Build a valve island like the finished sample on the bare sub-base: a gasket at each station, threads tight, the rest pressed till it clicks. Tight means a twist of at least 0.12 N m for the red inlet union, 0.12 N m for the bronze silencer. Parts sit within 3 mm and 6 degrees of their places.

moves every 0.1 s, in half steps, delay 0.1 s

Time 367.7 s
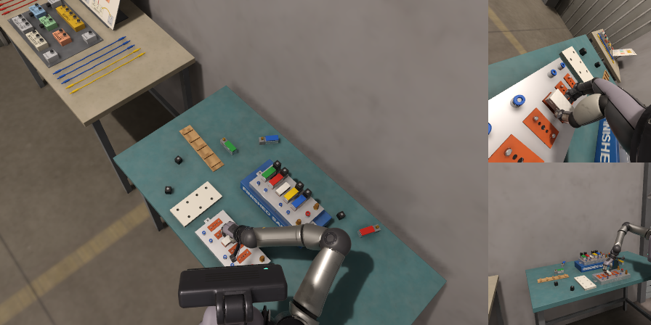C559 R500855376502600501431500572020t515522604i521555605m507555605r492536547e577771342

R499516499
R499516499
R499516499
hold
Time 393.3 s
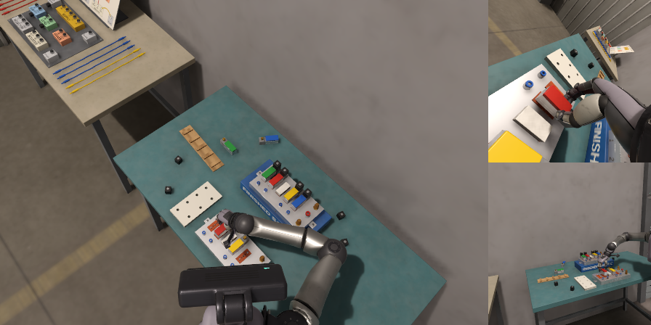C559 R495848386501600500433501575020t513523604i519556605m508555605r492536547e581796343

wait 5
R499500499
hold
Rt505533485i499485495
hold
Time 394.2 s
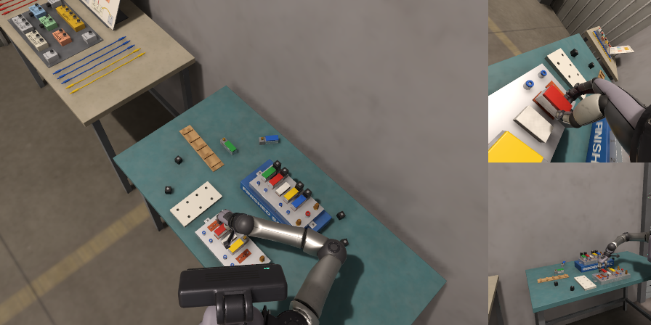C559 R495849386501600500433501575020t513523604i519555605m508555605r492536547e581796342

hold
R497498500500502500500
hold
R497502500500504500500
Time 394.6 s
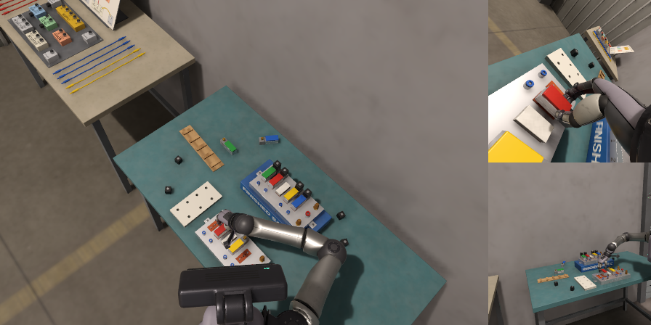C559 R495849386500600500434501575020t514523604i521555605m508555605r492536547e581796343

R497506500
R497510500
R497512500
R499514499
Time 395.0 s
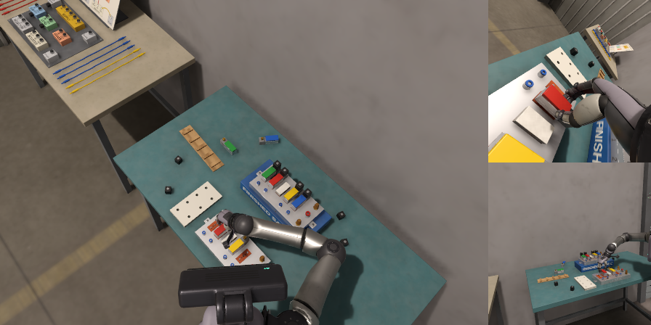C559 R495850386500600500435500576020t514523604i521555605m508555605r492536547e580796343

R499516499
R499520499
R499524499499500499500
R500526500
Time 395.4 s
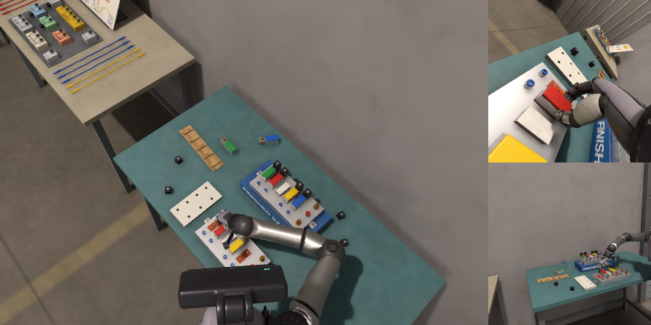C559 R495851386500600500435500576020t514523604i521555605m508555605r492536547e580797343

R500528500t505533484i497487495
R499524499
R499520499
R499514499
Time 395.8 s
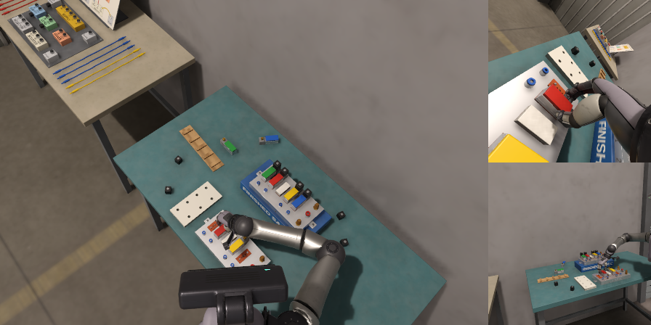C559 R495852386500600501435500576020t514522604i521554604m508554604r492536547e580798343

R499506499t503534485i497486495m496484493
R499500499
R499494499
hold
hold
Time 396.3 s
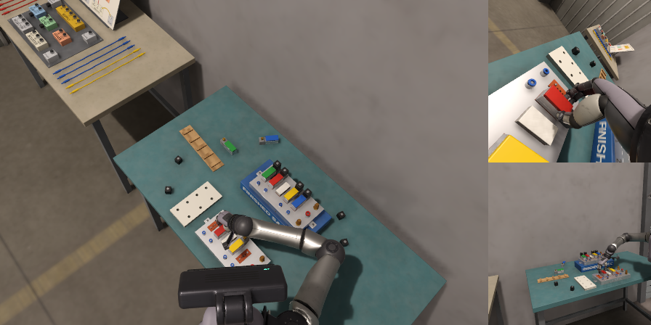C559 R494852386500600500434501575020t512522604i519555604m504555605r492536547e580797343

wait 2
Rt502518495i499493498m501491497
Rt500499500i500499500m500499500
Rt500499500i500501500m500501500
Rt500498500i500503500m499503500
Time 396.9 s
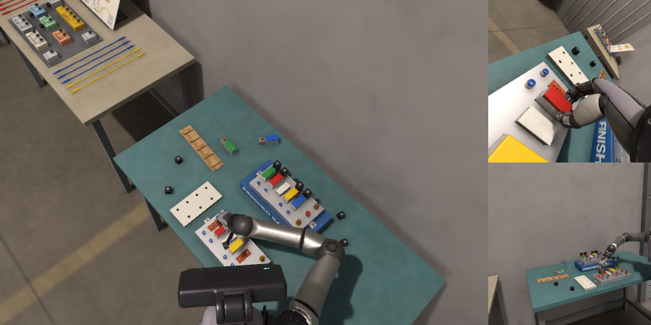C559 R495852386501600499435501576024t512520605i520556605m504556605r492536547e580797343

Rt500497500i500504500m499504500
Rt500493499i500508500m500507499r500499502
Rt500494500m501506500r500499504
Rt500497500i500503501m501504500r500498505
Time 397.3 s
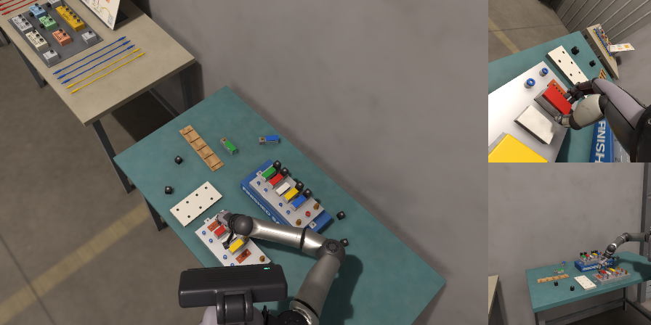C559 R495852386501600499435501576033t512516604i520561605m504561605r492535548e580797343

Rr500499505
Rt501501500r500499504
R499492499r500500503
R499482499i500501500m501500500
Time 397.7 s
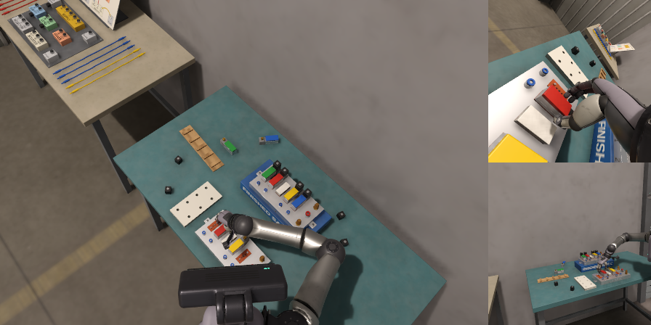C559 R495852386501600499435501576037t512514604i520563606m505564605r492534554e580797343

R499470499501500501500i500501500r500500501e504490498
R499462499e504488498
R499464499e504488498
Re504492498
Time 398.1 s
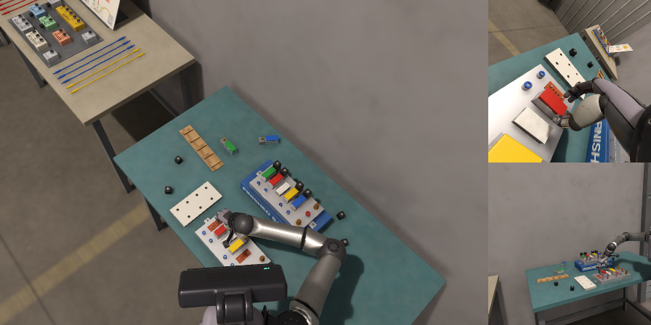C559 R495847386500600500435500576037t513515604i520564606m506564605r492534555e580795343

hold
R499494499
hold
hold
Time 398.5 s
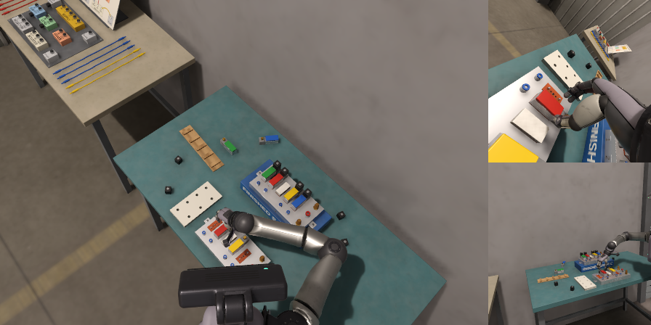C559 R495845386500600500435500576037t513515604i520564606m506564605r492534555e581794343

hold
B501501501
B506506503
B512513505
B519520508
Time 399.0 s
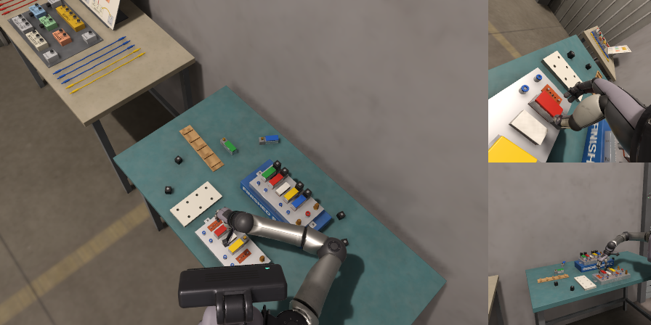C559 R494845387500600500434500575037t513515604i520564606m506564605r492534555e580794344

B524526511
B530532514
B535538516
B540543518
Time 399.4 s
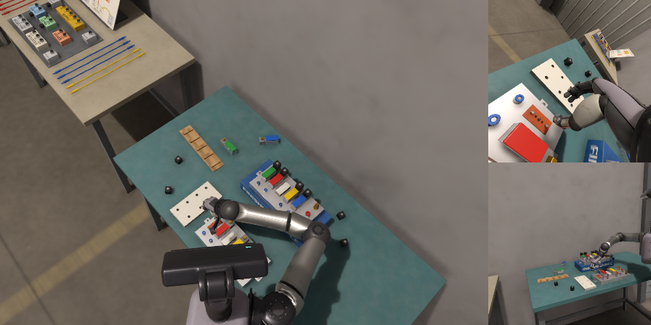C559 R477845401500600500431500573037t513515604i520564606m506564605r492534555e565794362

B543547520
B546551521
B549553522
B550555523
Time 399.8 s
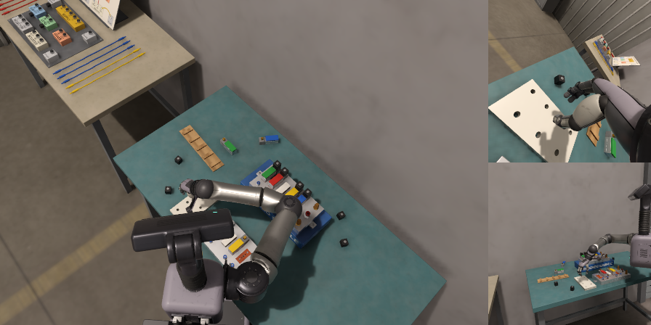C559 R456845418500600500428500569037t513515604i520564606m506564605r492534555e548794380

B550555524
B550555523
B549553522
B547551521
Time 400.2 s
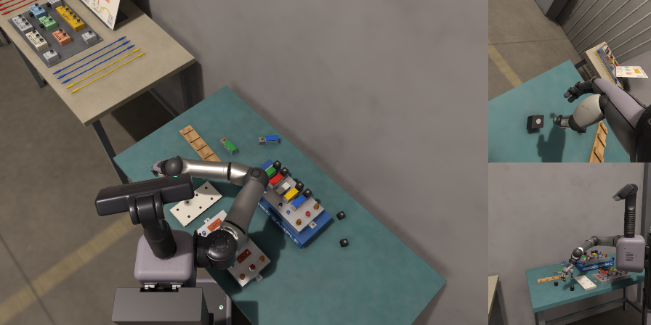C559 R423845441500600500423500564037t513515604i520564606m506564605r492534555e515794412

B544548521
B540544519
B536539517
B531534514
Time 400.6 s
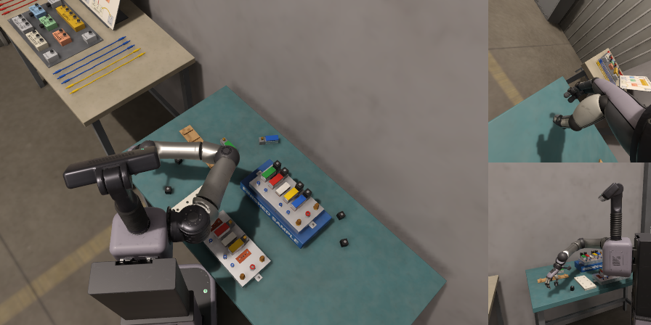C559 R398845456500600500420500559037t513515604i520564606m506564605r492534555e492794432

B526528512
B520522509
B514515506
B507508503
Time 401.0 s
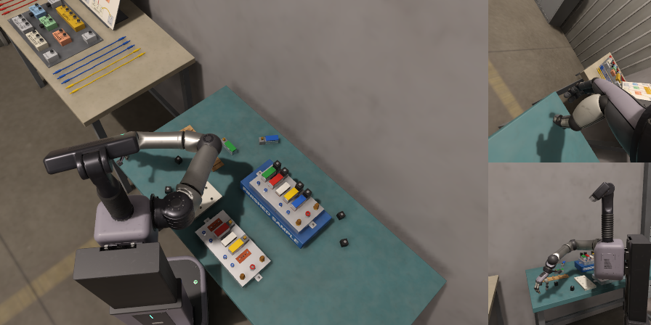C559 R386845462500600500418500557037t513515604i520564606m506564605r492534555e481794441

hold
hold
hold
hold
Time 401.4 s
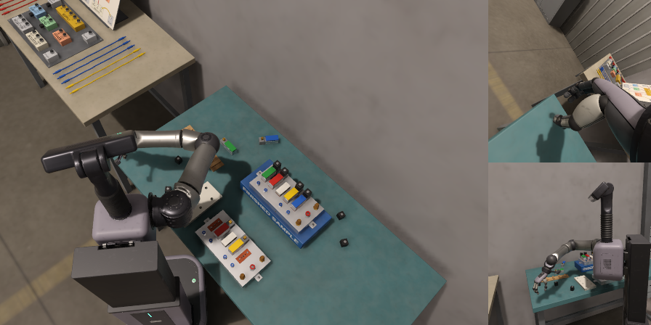C559 R385845463500600500418500557037t513515604i520564606m506564605r492534555e478794443

hold
hold
hold
R518498501500502500500
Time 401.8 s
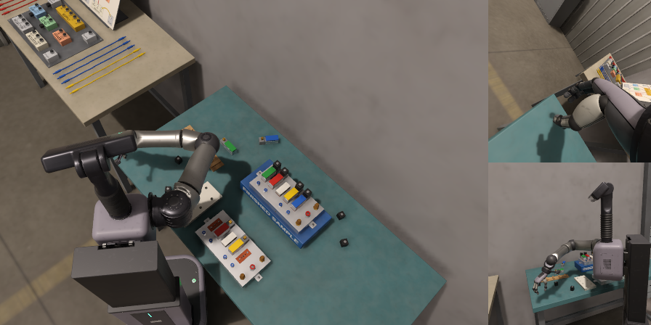C559 R384845463500600500418500557037t513515604i520564606m506564605r492534555e478794443

R540498508500506500500
R578498517500512500500
R612498524500518500500e594494457
R641498529500522500500e613494439
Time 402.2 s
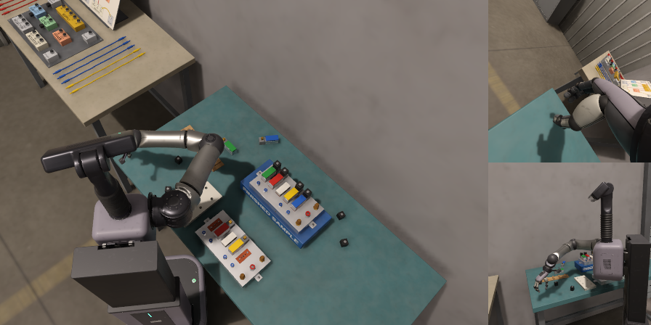C559 R391845464500600500420500560037t513515604i520564606m506564605r492534555e483794441

R658498532500524500500e624494422
R665498533500526500500e621492411
R668498533500526500500e612490403
R668500533499526499500e598494400
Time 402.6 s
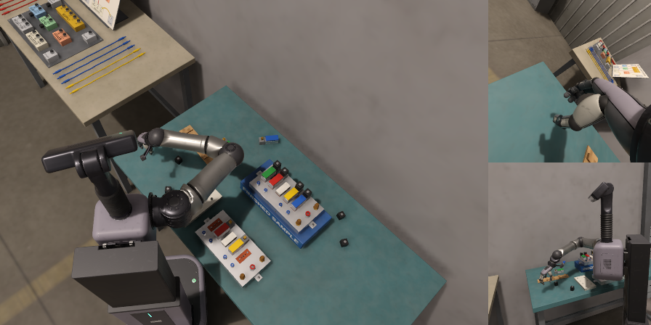C559 R415845469499600500428499569037t513515604i520564606m506564605r492534555e500793431

R669498534499526499500
R669498534500526497500
R669498534501526499500
R669498534501528499500
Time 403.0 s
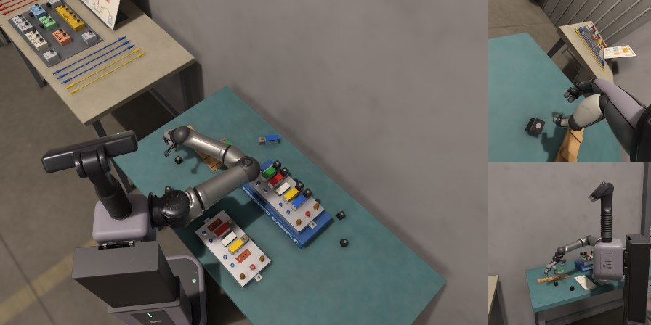C559 R443845475500600500439500579037t513515604i520564606m506564605r492534555e517791412

R669498537500528500500
R669496537500528500500
R669498537500526500500
R669498534500526500500
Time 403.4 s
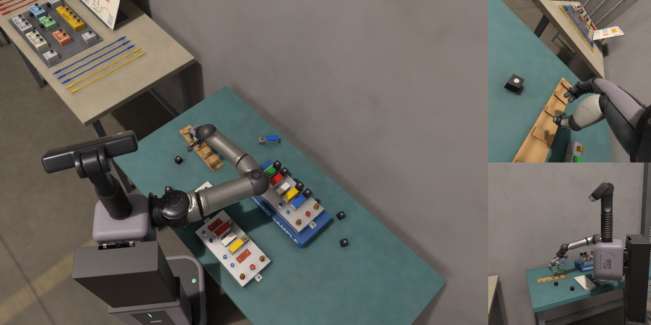C559 R466845480499600500450500586037t513515604i520564606m506564605r492534555e522790402

R671498536501526499500
R669496534501526499500
R669498534500526497500
R669498534499526499500
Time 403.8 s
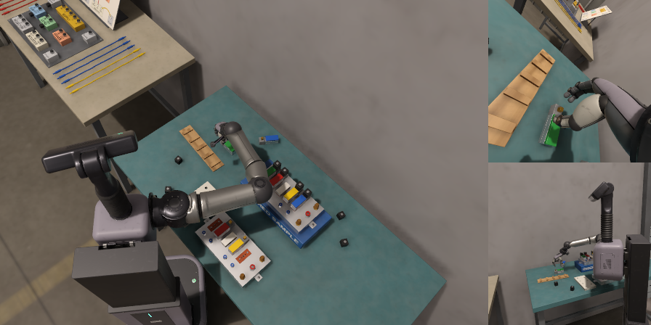C559 R495845486500600500463500593037t513515604i520564606m506564605r492534555e524790394

R671498536499528499500
R669498537500528500500
R668498536501528499500
R661508535501526499500
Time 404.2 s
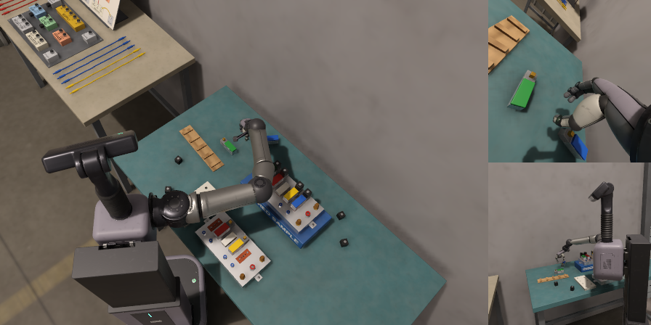C559 R521845491499600500477500597037t513515604i520564606m506564605r492534555e524790396

R648518531501524499500
R614532523501518499500e476520554
R577540515
R540534508
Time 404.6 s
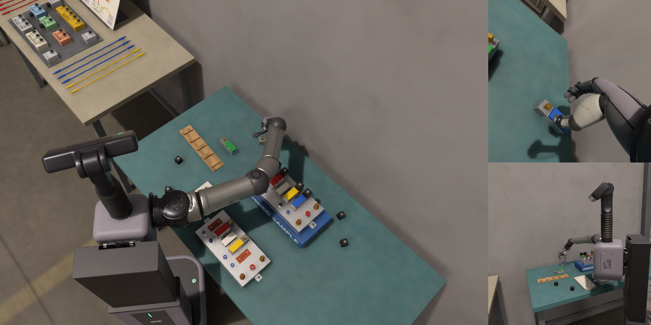C559 R541849495499600500487500599037t513515604i520564606m506564605r492534555e521791404

R517522502501504499500
hold
hold
R499498499
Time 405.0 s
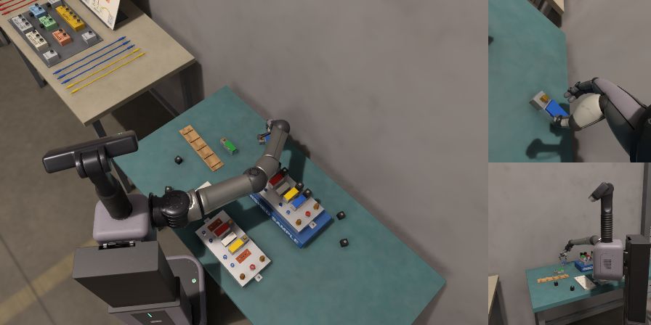C559 R543851496500600500489500599037t513515604i520564606m506564605r492534555e520793406

hold
R499500499
R497508500499500499500
R497520500
R496532502
R497538500
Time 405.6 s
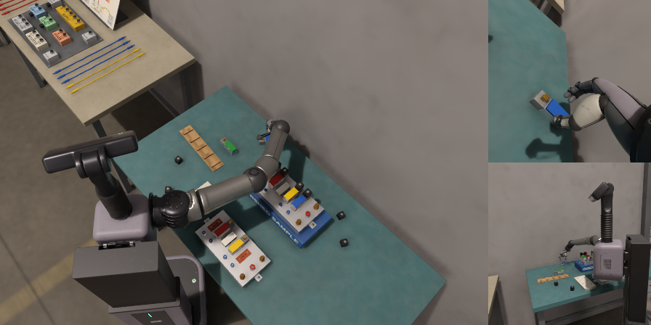C559 R543853496500600500489500599037t513515604i520564606m506564605r492534555e519794407

R497536500
R499530499
R499518499
hold
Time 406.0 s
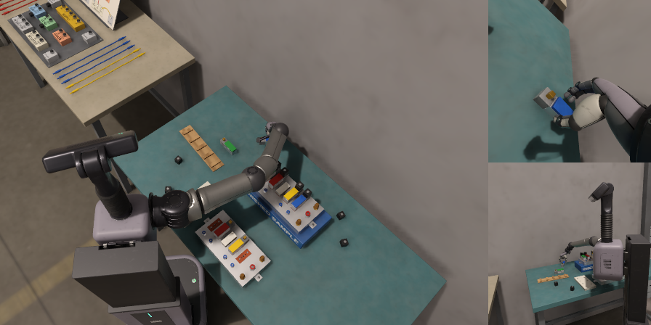C559 R543859496500600500489500599037t513515604i520564606m506564605r492534555e518795408

R497502500
hold
hold
hold
hold
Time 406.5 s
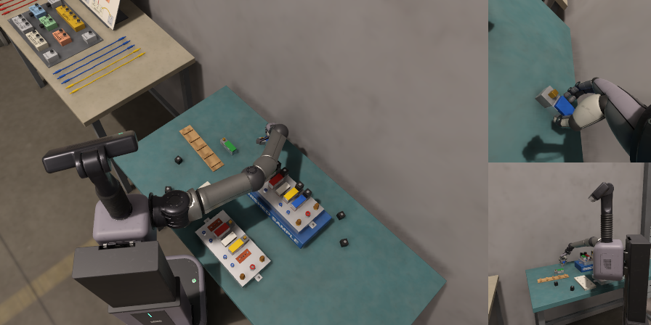C559 R543860496500600500489500599037t513515604i520564606m506564605r492534555e518796408

hold
hold
R496496499
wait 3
Rt500504500i500495500m500496500
Rt500505500i500494500m500495500
Ri500494500
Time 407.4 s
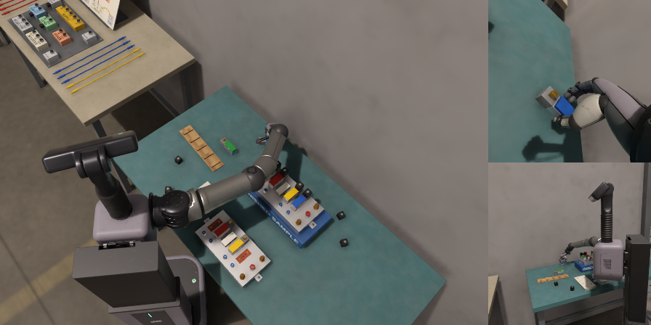C559 R543859496500600500489500599033t513516604i520562606m506562605r492534555e518795408

Rt500504500i500494500m500495500
Rt500504500i500494500m500495500
Ri500498499m500495500
Rt500499500m500497500
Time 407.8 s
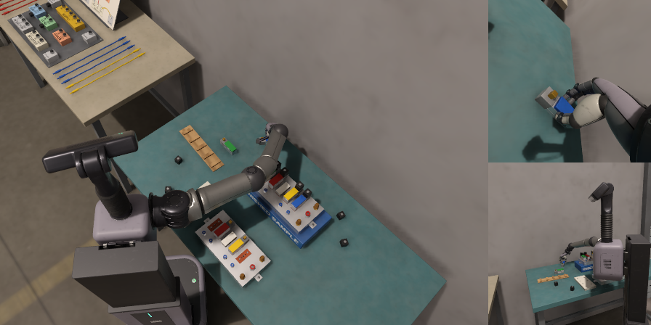C559 R543859496500600500489500599024t513520605i520556606m506556606r492534555e518795408

Rt501512497i499492498m499495498r500500499
Rt502525491i498486496m499489495r500500498
Rt504535485i498481494m499485492
R499496499r500500498
R499488499i498481493m499484493r500500498
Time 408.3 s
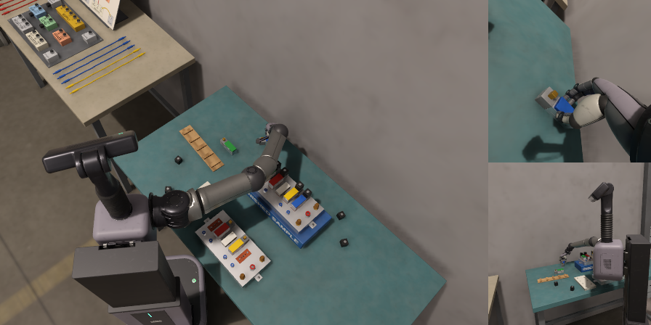C559 R543859496500600500489500599020t513522604i521554605m505555605r492534553e518795408

R499472499m499485493r500500498
R499442499i496482493r500500498
R497412497
R497376497r500500498
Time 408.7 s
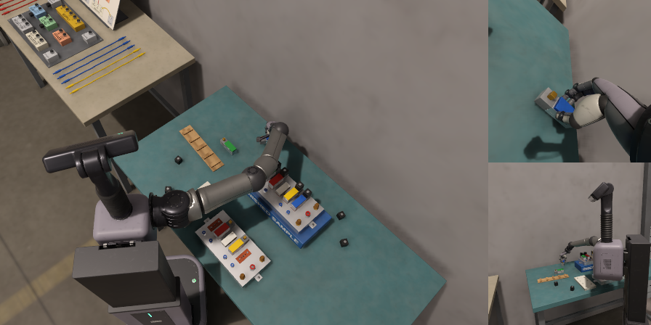C559 R543853496500600500489500599020t512522604i520554605m505555605r492534551e519793407

R496350499
R497338497
R497340497r500501498
R497364497
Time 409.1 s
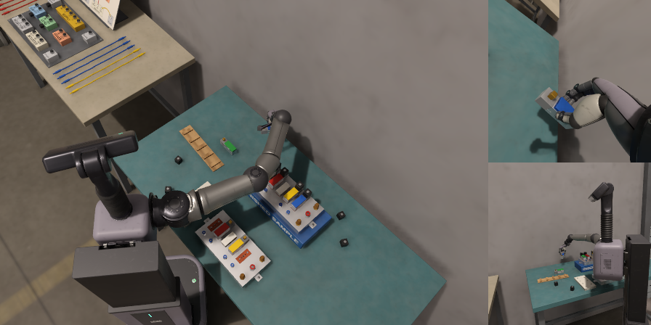C559 R543831496500600500489500599020t512522604i519554605m505554605r492534549e521787404

R499394499
R499434499
Rr500501499
hold
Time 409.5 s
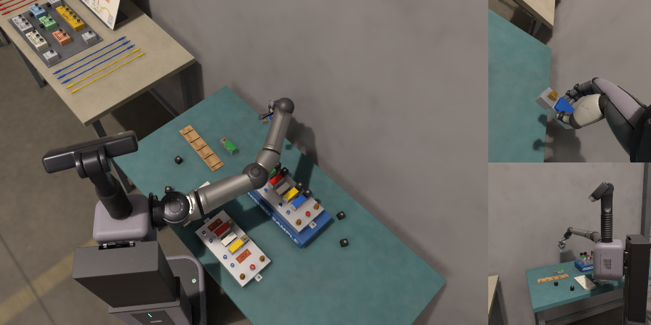C559 R543819496500600500489500599020t512522604i519554605m505554605r492535548e520784405

hold
hold
hold
B499504495
B497515482
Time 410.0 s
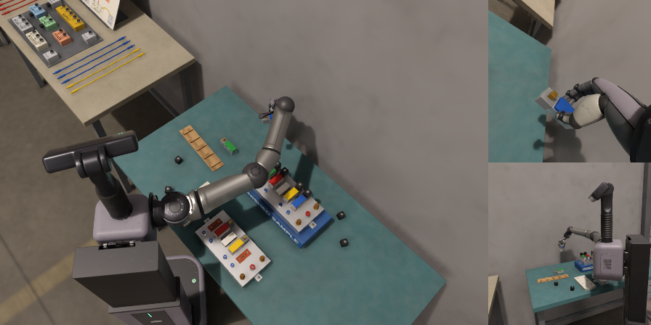C559 R543818496500600500489500599020t512522604i519554605m505554605r492536547e520784405

B494531464
B492546448
B491554439
R491492495 B492555437
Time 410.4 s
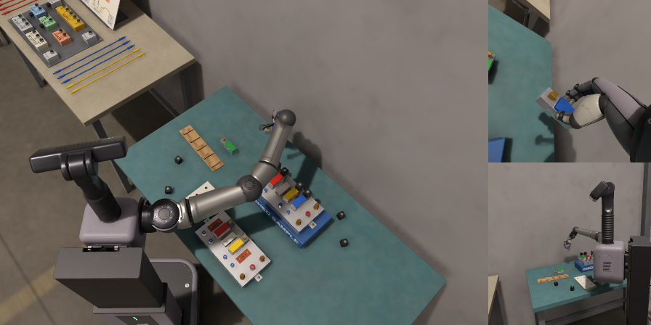C559 R545818478500600500500500600020t512522604i519554605m505554605r492536547e514784393

B492549444
B494537457
B496521476
hold
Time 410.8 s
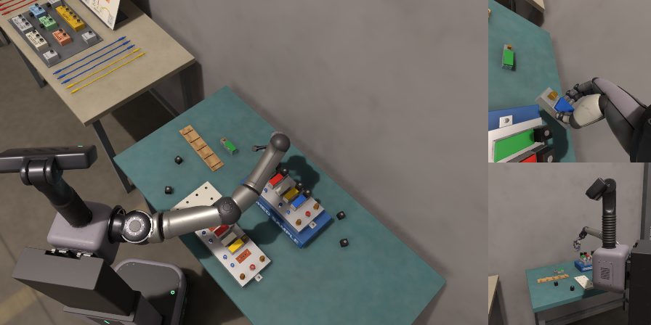C559 R542817453500600500515500599020t512522604i519554605m505554605r492536547e497784372

hold
hold
hold
hold
